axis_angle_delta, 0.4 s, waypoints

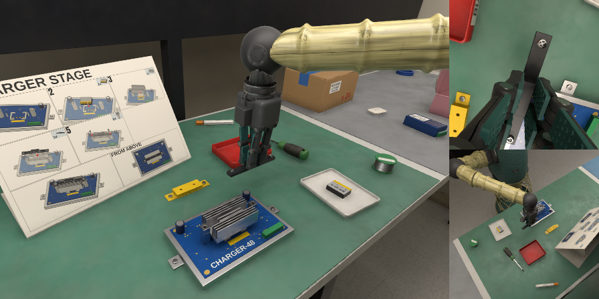R 815 -112 103, 0 1 -100, -97 -24 0, 13. Base. Camera 341 162 440, 79 -34 -51, -38 -92 3

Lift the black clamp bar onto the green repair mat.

position: 3.3 -3.1 -4.8; rotation: -0.50 -0.86 -0.03 0.6; gripper: 0.0
base: 0.0 0.0 0.0
